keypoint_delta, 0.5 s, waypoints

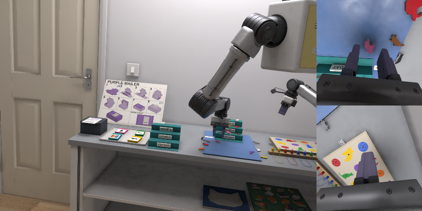R 761 313 1658, -24 96 13, 51 1 86, 0. L 366 435 1520, 0 100 0, -96 0 28, 37. Base. Camera 1250, 1 19 98, 100 -7 0

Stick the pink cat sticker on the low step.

R500500500498500496502500504 L500531500507501497495501502 B500500500
